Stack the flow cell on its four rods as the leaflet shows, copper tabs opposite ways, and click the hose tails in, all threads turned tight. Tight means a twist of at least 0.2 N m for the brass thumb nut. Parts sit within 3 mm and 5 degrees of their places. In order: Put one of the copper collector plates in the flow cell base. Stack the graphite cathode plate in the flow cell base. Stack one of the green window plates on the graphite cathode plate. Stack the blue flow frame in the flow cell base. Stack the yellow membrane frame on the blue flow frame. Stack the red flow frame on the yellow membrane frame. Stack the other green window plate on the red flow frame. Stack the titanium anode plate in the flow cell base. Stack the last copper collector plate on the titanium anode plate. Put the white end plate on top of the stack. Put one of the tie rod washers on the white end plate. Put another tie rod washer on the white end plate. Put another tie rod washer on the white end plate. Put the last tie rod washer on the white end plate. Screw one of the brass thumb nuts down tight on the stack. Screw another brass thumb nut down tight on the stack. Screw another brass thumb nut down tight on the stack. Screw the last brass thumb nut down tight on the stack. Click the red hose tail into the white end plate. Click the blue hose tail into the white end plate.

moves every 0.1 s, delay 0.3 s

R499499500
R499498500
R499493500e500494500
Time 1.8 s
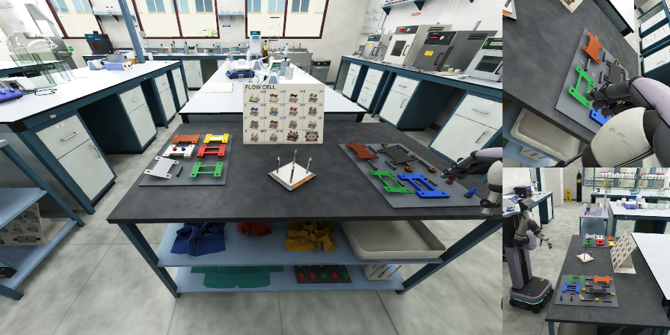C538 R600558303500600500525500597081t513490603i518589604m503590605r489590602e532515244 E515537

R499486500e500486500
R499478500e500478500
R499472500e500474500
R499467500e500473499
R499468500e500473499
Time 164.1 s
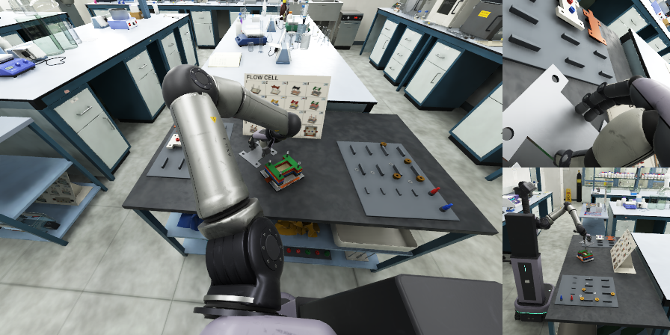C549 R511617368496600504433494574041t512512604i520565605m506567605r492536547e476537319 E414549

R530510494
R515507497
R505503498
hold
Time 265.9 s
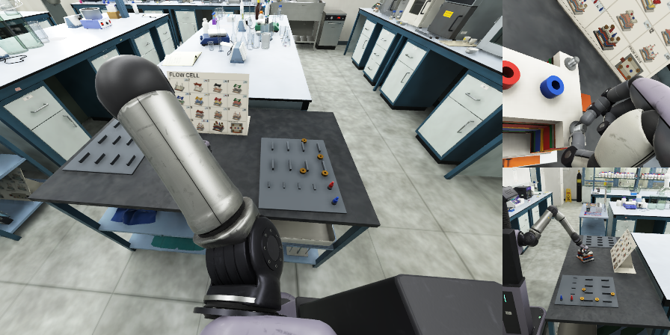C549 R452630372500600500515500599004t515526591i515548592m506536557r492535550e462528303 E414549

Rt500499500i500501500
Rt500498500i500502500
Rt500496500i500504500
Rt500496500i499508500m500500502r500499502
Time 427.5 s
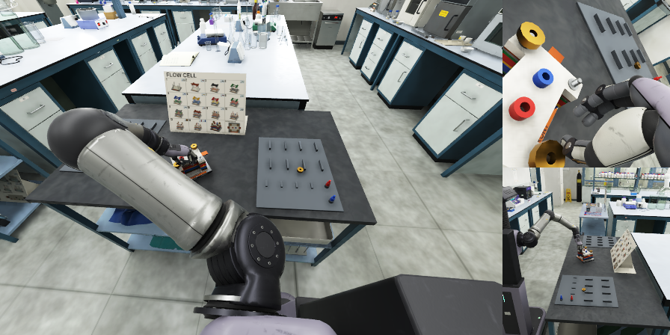C549 R437626359500600500593500537023t514525603i520561606m505561605r491534555e444541294 E414549

R485500507t502489502
R490500511t505489502
R495500514t508493501
R502500515t510497501
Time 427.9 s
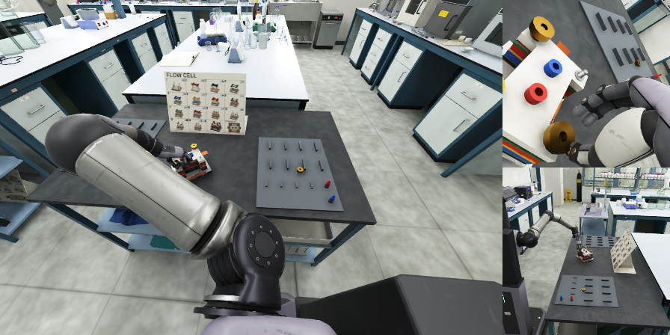C549 R432626359501600500593500537025t505523603i520561606m505561605r491534555e443543293 E414549

R508499514t509501500
R513499510t506504500
R516498505t503506500
R517499498t500506500
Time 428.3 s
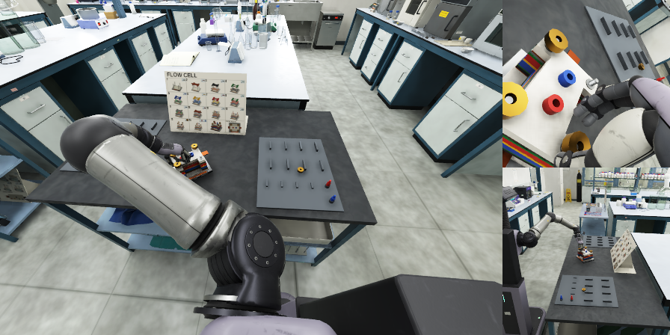C549 R431626363500600500593500537037t512511605i520561606m505561605r491534555e443546296 E414549

R517499491t498506499
R512499484t496506499
R506499480t494505499
R496499480t492502500
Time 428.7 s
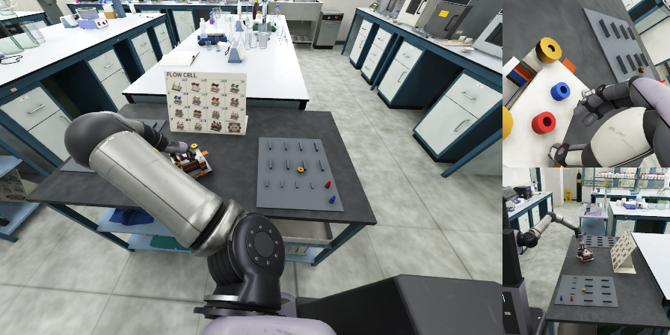C549 R436626364500600500593500537034t519515605i520561606m505561605r491534555e444545297 E414549

R488499484t492498500
R483500490t493495501
R482500496t495492501
R483501502t498489502
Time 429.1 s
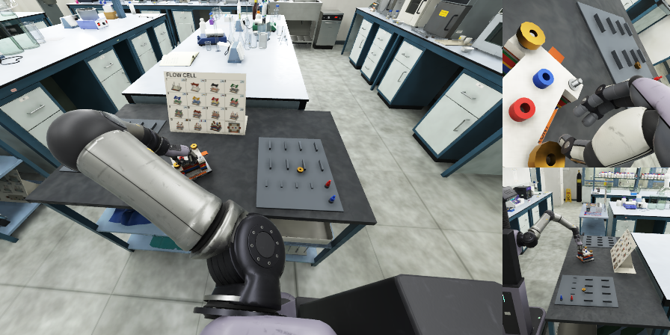C549 R437626359500600500593500537023t515525603i520561606m505561605r491534555e444542293 E414549

R485501506t501489502
R486500505t505490502
R488500501t508494501
R492499499t508498500
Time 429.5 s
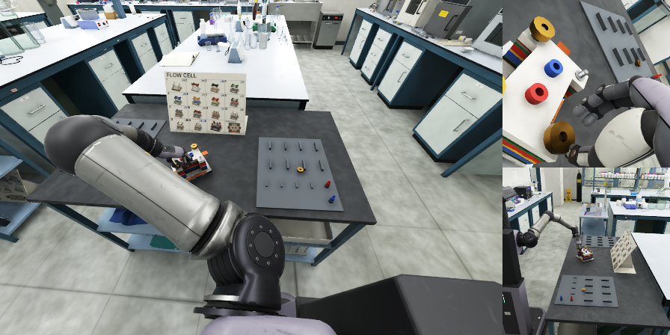C549 R432626359501600500593500537028t505521604i520561606m505561605r491534555e442543292 E414549

R496499497t503503500
Rt501504499
Rt500504500
hold
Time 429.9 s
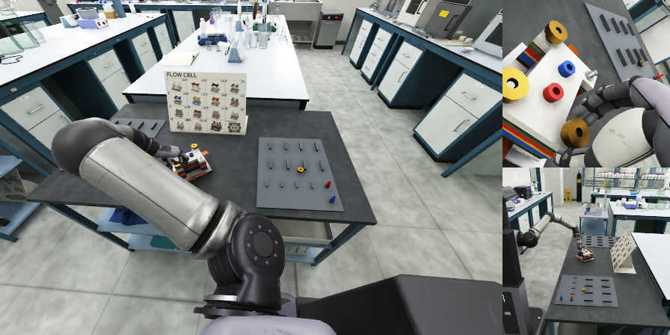C549 R429626359501600500593500537035t513513605i520561606m505561605r491534555e442546293 E414549

hold
R504499501t499501500
R507499503
R507498507
R506498511
R507499513
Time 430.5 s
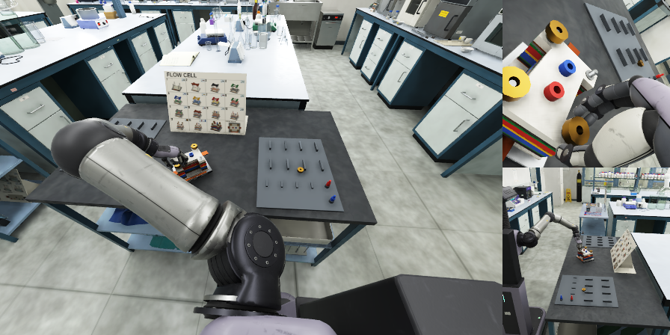C549 R429626359500600500593500537031t513517605i520561606m505561605r491534555e442546293 E414549

R510500513
R514499510t503506499
R517499506t502508499e507494506
R519499498t501510499
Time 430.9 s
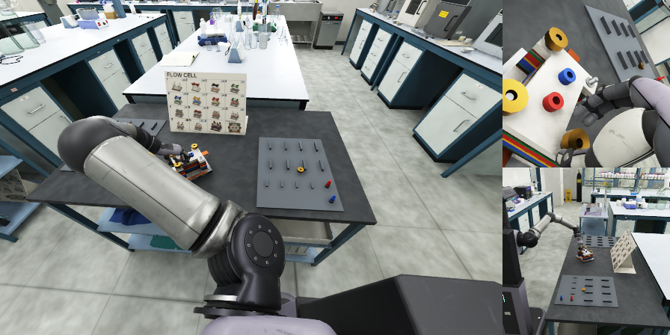C549 R430626362500600500593500537035t511513605i520561606m505561605r491534555e443546295 E414549

R519499491t498509499
R513499484t496508499
R505499480
R496499481t495500500
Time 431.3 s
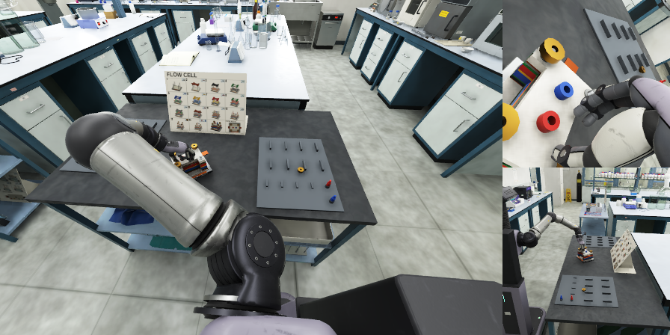C549 R435626365500600500593500537033t516516605i520561606m505561605r491534555e445545297 E414549

R489500485t497498500
R485500491t498495501
R484500497t499493501
R484500502t501490502
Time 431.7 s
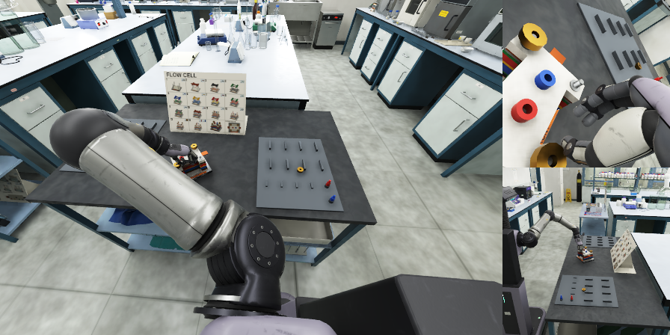C549 R437626360500600500593500537023t513525603i520561606m505561605r491534555e444541294 E414549

R486500507t503489502
R490500512t506490502
R496500515t508494501
R503500515t508498500
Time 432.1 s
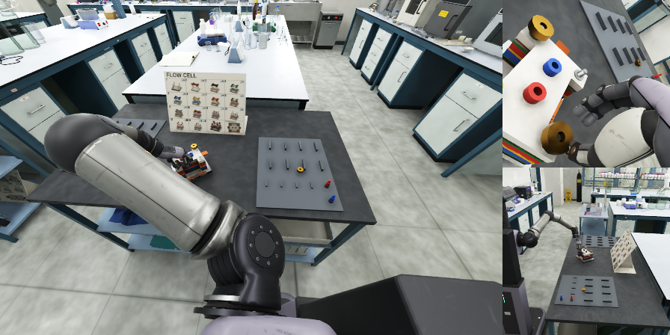C549 R433626358500600500593500537025t507524603i520561606m505561605r491534555e443543293 E414549

R508499513t506501500
R513499509t504504500
R516498505t501505500
R518499498t499506499
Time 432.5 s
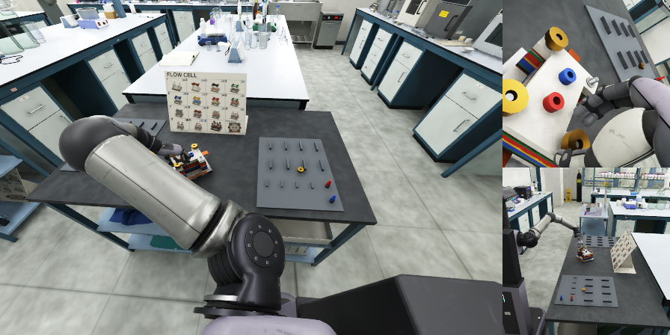C549 R431626362500600500593500537037t513512605i520561606m505561605r491534555e443546296 E414549

R517499491
R511499484t496505499
R505499480t493503500
R496499480t491500500
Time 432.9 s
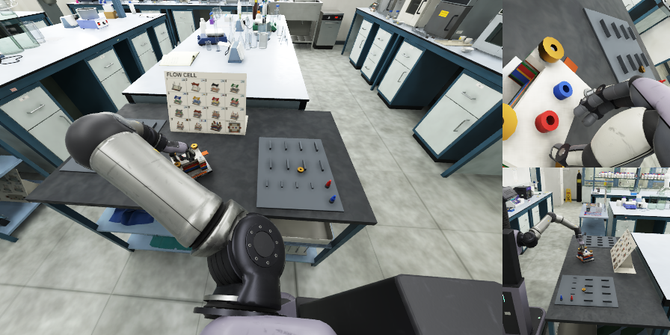C549 R435626365500600500593500537033t518515605i520561606m505561605r491534555e444545297 E414549

R489500484t490496501
R484501490t491493501
R482501496t495491501
R483501502t499489502
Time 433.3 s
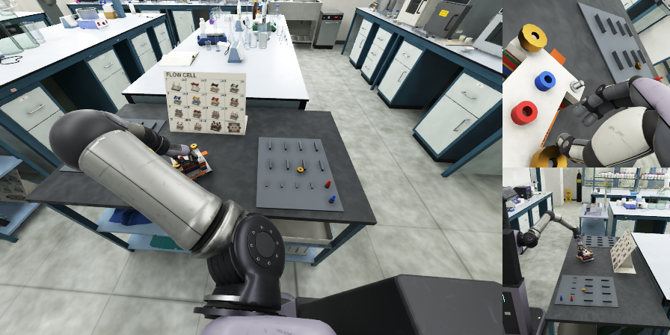C549 R437626360500600500593500537023t517525603i520561606m505561605r491534555e444542293 E414549

R484500506t502488502
R489500511t506489502
R495499514t508494501
R503499514t507498501
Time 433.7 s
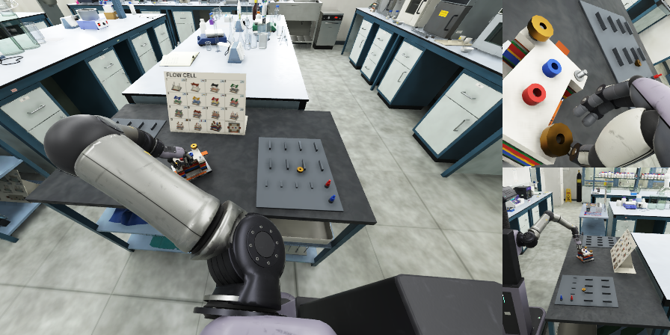C549 R433626358500600500593500537026t505523603i520561606m505561605r491534555e442543292 E414549

R508499512t505502500
R512499509t503504500
R516499505t502506500
R518499498t500507499e506489501
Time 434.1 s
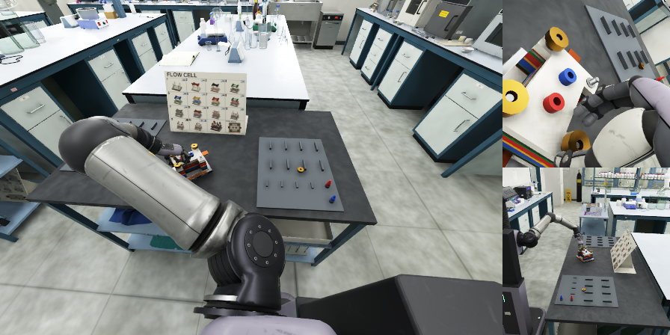C549 R431627362501600500593500537037t512511605i520561606m505561605r491534555e443547295 E414549

R517499491t498508499
R512499484t496507499
R505499479t493505499
R497499479t491503500
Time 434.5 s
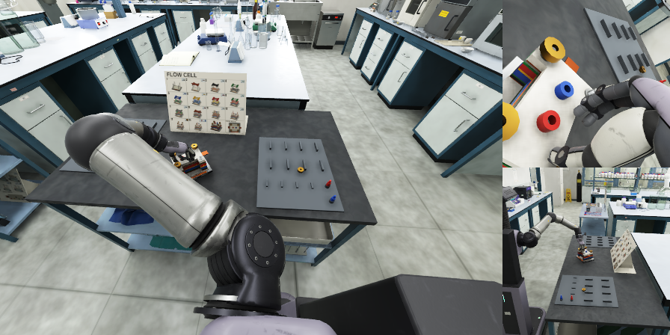C549 R435627365500600500593500537035t518513605i520561606m505561605r491534555e444545297 E414549

R490500481t489498500
R484500489t490494501
R482502495t492490501
R483501502t496489502
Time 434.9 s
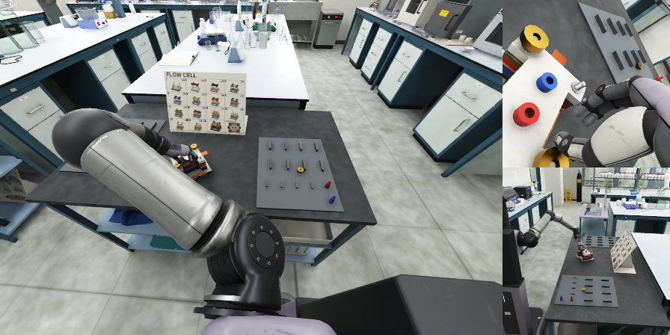C549 R437626360500600500593500537023t518525603i520561606m505561605r491534555e444542293 E414549

R485501506t500488502
R487499505t504492501
R489499501500496500500t507495501
R492499498500479500500t506498501
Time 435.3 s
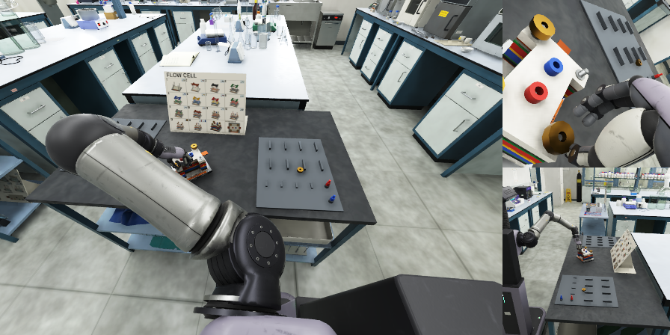C549 R432627358500600500593500537027t505521603i520561606m505561605r491534555e443543293 E414549

R496499497500458501500t504503500
R499498497500442501500t502504500
R501498497500438500500t501505499e514467483
R501499497500455500500
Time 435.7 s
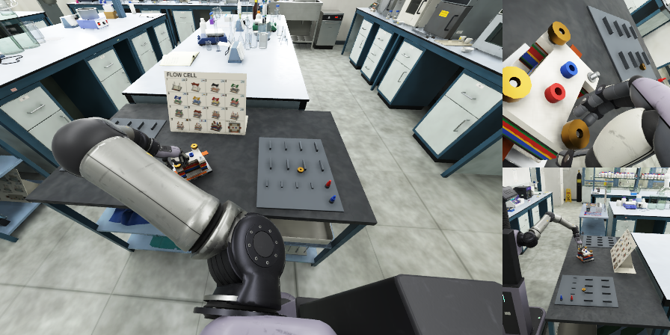C549 R429627359501600500590500543035t510513605i520561606m505561605r491534555e442545293 E414549

R500500498500475500500
hold
R499499499
hold
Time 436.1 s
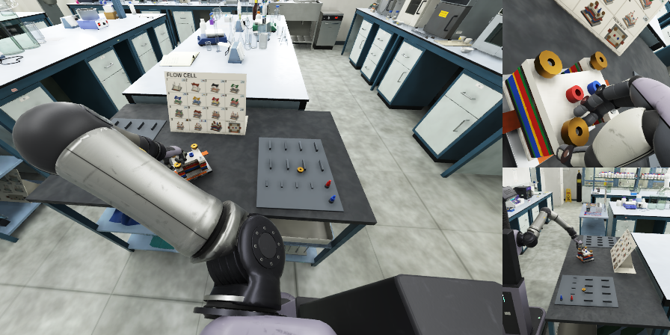C549 R429627359500600500547500588031t512518604i520561606m505561605r491534555e446535287 E414549

hold
R501498499
R502498499t500503500i500494499m500496500
Rt500504500i500493499
Rm500495500
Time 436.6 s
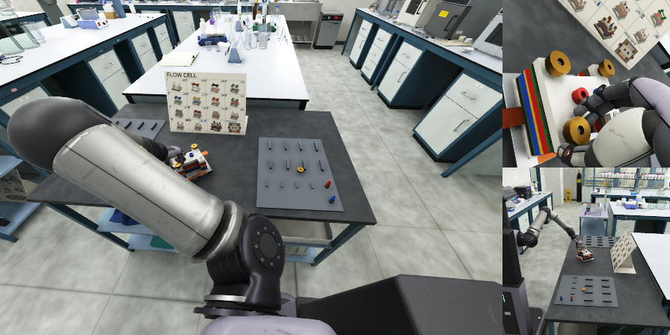C549 R428627359500600500540500592030t513518604i520561606m505561605r491534555e446534286 E414549

Rt500503500i500501500m500495500
Rt500498500i500501500
Rt500504499i499497499m500498499
Rt501513496i499492498m500494497r500500498
hold
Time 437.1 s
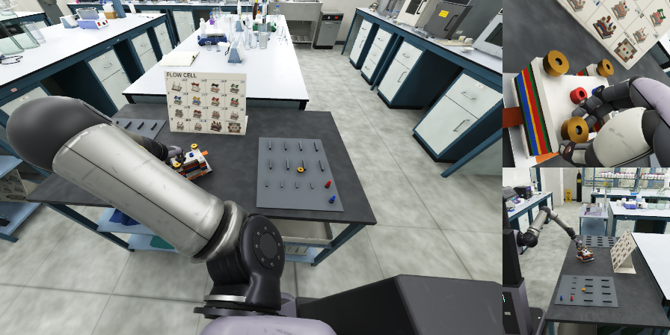C549 R429627359500600500540500592023t513521604i520557605m505556605r491534555e446534286 E414549

Rt501515496i499492498m500493497r500500497
Rt502517495i499490498m500492497
Rt502518494i498490497m500491496r500500498
Rt502519494i498489497m500490496r500500498
Ri498489497r500500498
Rr500500498
hold
R500499499500504500500m500491497r500501498
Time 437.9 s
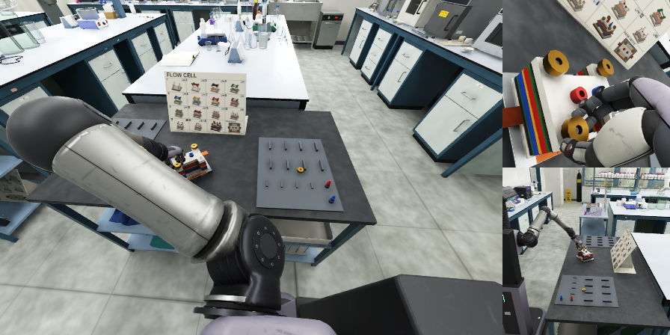C549 R429627359500600500540500592019t513524604i520555605m505554604r491534551e446534286 E414549

R500499499500512500500
R500499499500519500500
R500499499500522500500
R501499499500523500500r500501499
R501499499500524500500
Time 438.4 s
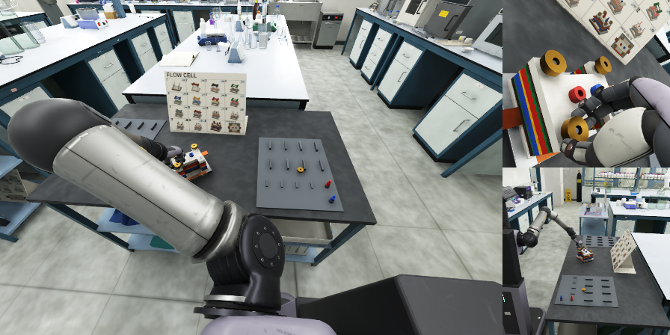C549 R429627359500600500546500589019t512524604i520555605m505554605r491535548e446534286 E414549

R501499499500524500500
R501499499501525500500t507522492i498488496m500490496r500501499
R501499499501524500500t508521493i498489496
R501498499500524500500t509524491i498487495m499489495
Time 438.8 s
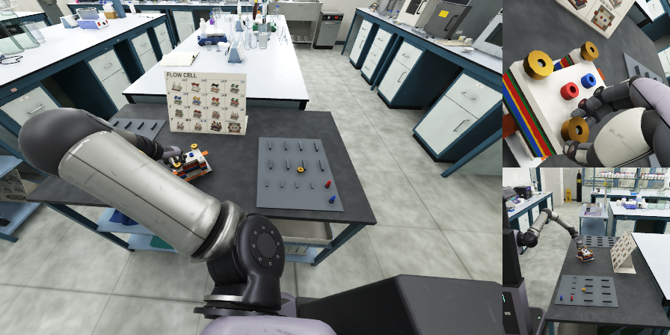C549 R429627359500600500568500573018t509524604i520554605m505554605r491536547e444538288 E414549

R501499499500521500500t509526489i497486495m499488494
R500499499500517500500t509528488m499487494
R501498499500512500500t510528488i497486495
R501498499500510501500
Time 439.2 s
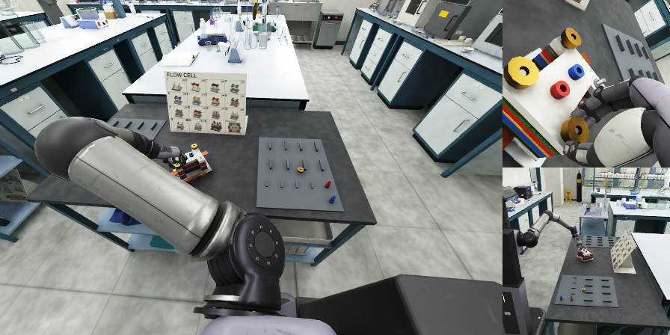C549 R429627359500600500586500551017t509524604i521554605m505554605r491537547e442543290 E414549

R501498499500508501500
R501499499500508500500
R501499499500508500500
R501498499500508500500e502504508
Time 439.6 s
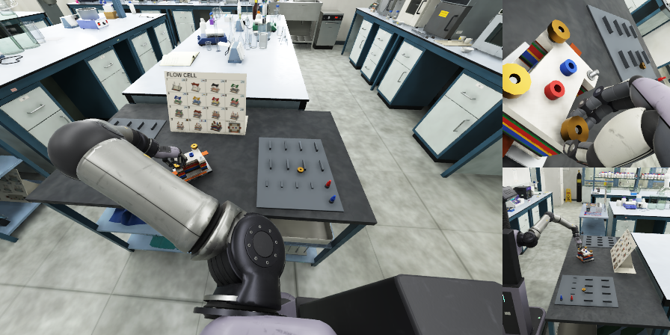C549 R429627359500600500592500538017t510524604i520554605m505553604r491537547e442546292 E414549

R501498500500508500500t511528488i497485494
R501498500500508500500
R501499499500509500500
R501499499500509500500
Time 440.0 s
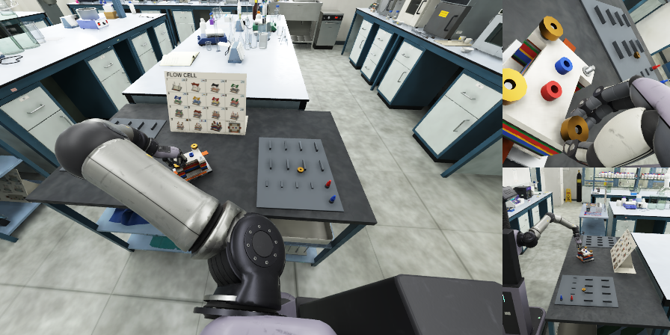C549 R429627359500600500595500530017t510524604i521554605m505553604r491537547e442547294 E414549

R501499499500511500500
R501498500500516500500t511528487m499489495
R501498500500518500500
R501499499500497500500
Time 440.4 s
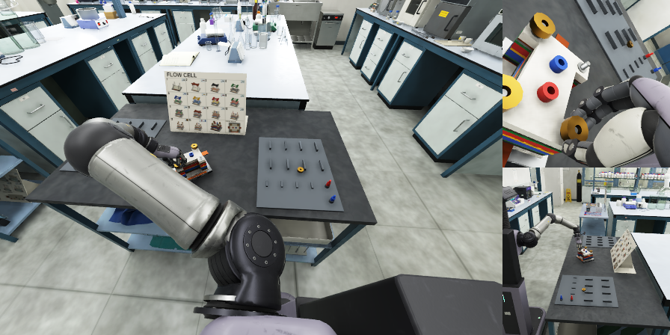C549 R429627359500600500598500521017t511524604i520554605m505553604r491537547e442548296 E414549

hold
hold
Rt509528488i497483494m501490496
hold
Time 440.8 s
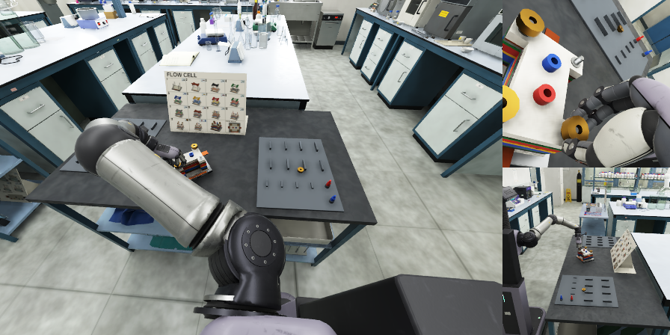C549 R429627359500600500599500512017t512525604i520555605m504553604r491537547e442551298 E414549

hold
R501499500500504500500
R501499500500507500500
R501499500500510500500
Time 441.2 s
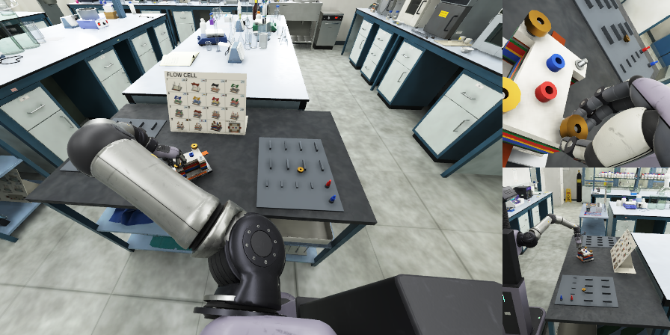C549 R429627359500600500598500517017t514524604i519555605m504552604r491537547e442550297 E414549

R501499500501510500500t506528488m500491496
R501499500500511500500
R501499500500511500500
R501499500500511500500
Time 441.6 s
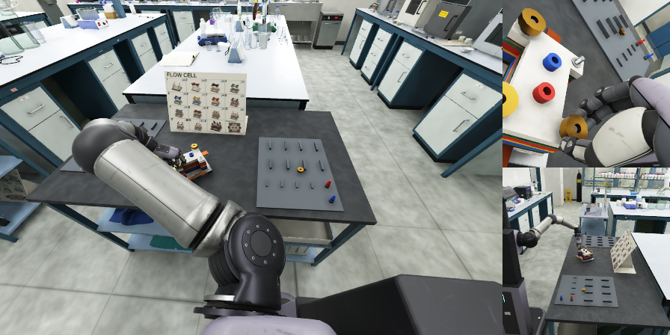C549 R428627359500600499599500510017t514524604i519555605m505552604r491537547e442551298 E414549

R501499500500510500500
hold
hold
hold
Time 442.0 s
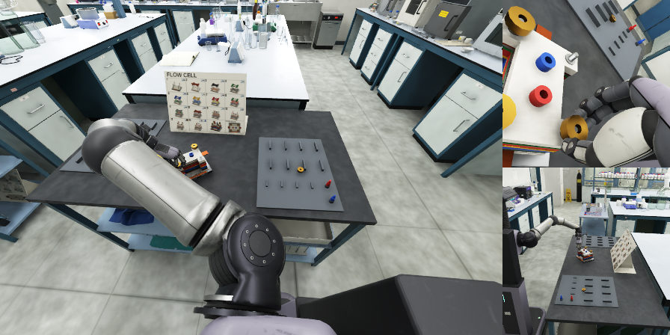C549 R428627359500600500600500498017t512524604i519555605m505552605r491537547e442553300 E414549

hold
R502499500501504500500
R502499500501507500500
R502499500500510500500
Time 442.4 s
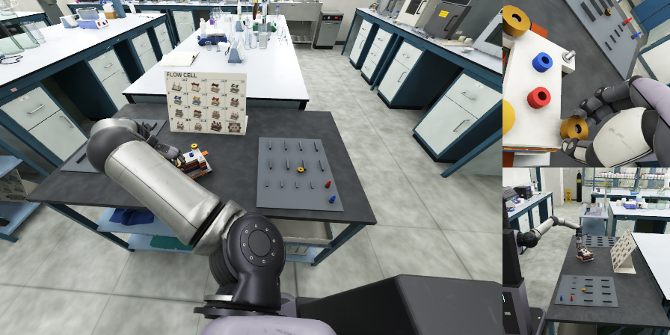C549 R428627359500600499600500494017t512524604i519555605m505553605r491537547e443554301 E414549

R501499500500511500500
R501499500500511500500
R501499499500511500500
R502499499500511500500
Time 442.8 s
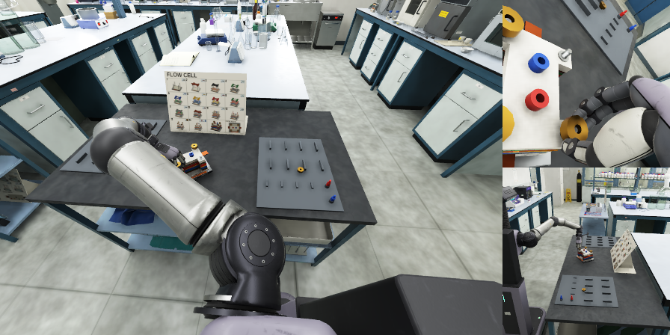C549 R429627359500600500599500487017t512524604i519555605m505553605r491537547e443555302 E414549

R502499499500510500500
R502499499500508500500
hold
hold
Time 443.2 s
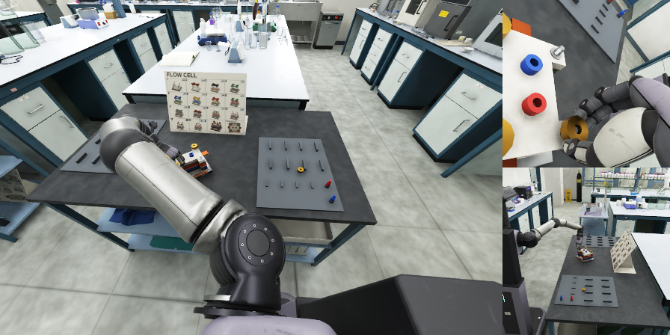C549 R428627359501600500597499475017t511524604i519555605m505553605r491537547e444558304 E414549

hold
R502499499500504501500
R502499499500507501500
R502499499500510500500t510528487
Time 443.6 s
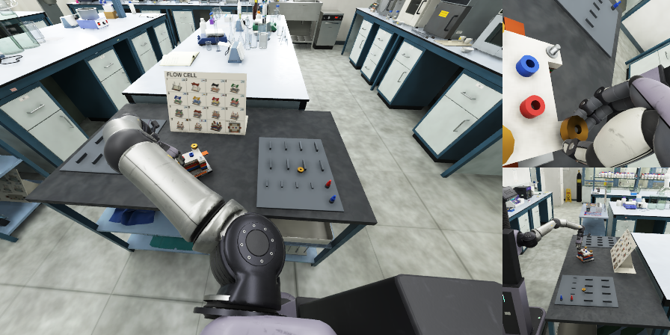C549 R429627359501600500596499470017t511524604i519555605m505553605r491537547e445559306 E414549

R501499499500511500500
R501499499500511500500
R502499499500511500500
R502499499500511500500
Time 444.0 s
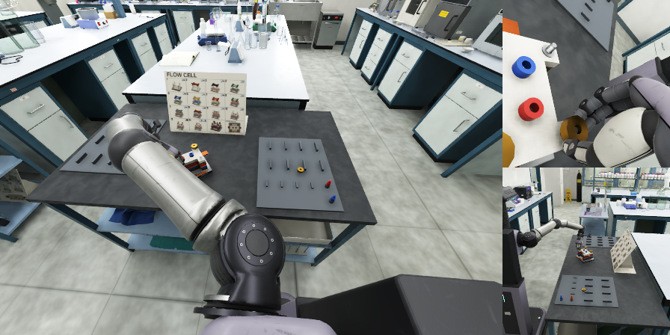C549 R428627359500600500593500463017t511524604i519555605m505553605r491537547e445560307 E414549

R502499499500510500500
R502499499500508500500
hold
hold
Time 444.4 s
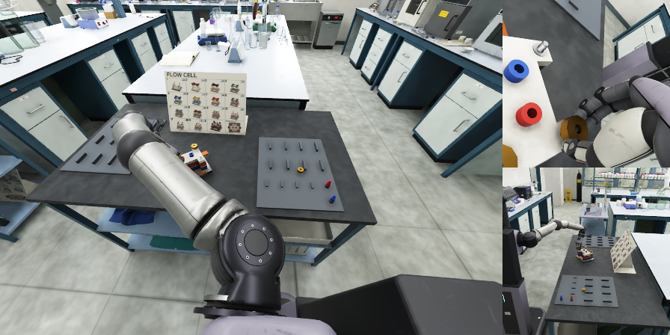C549 R428627359500600500588500453017t511524604i519555605m505553605r491537547e446562309 E414549

hold
hold
R502499499500504500500
R502499499500506500500t511528487
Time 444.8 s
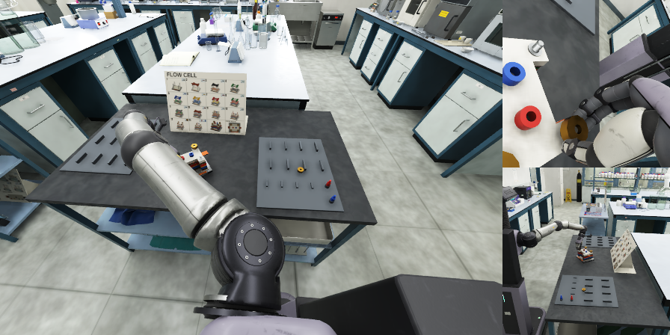C549 R428627359500600499586499448017t511524604i519555605m505553605r491537547e447563310 E414549

R502499499500506500500
hold
hold
hold
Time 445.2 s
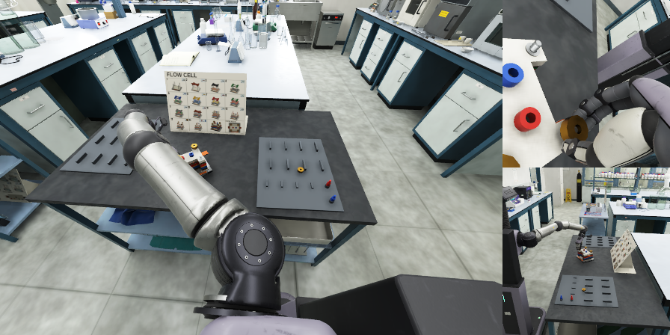C549 R428627359500600499584499445017t511524604i519555605m505553605r491537547e448564311 E414549

R502499499501501501500t509522492i499487496m500493498
R502499499501498501500t503508498i500496499m500498499
R502499499501481501500t500499500i500501500m500501500
R502499499500462500500t500498500i499502500m500502500
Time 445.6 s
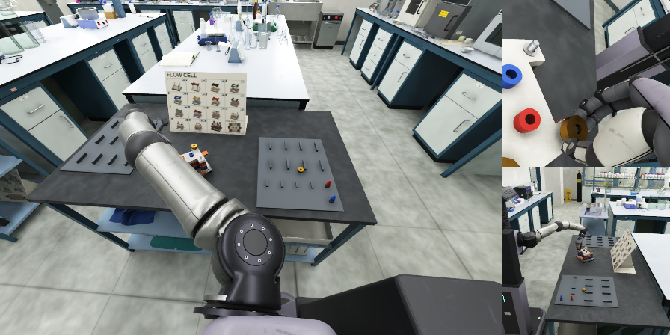C549 R428627359500600499583499444017t512524604i519555605m505553605r491537547e448564311 E414549

R501499499500448500500t500497500i499503500m500504500
R500499499500442499500t500497500i499504500m500504500
R500498499501440500500t500496500i500505500m500506500r500499504
R501498499501439500500i501503500r500497505e497460463
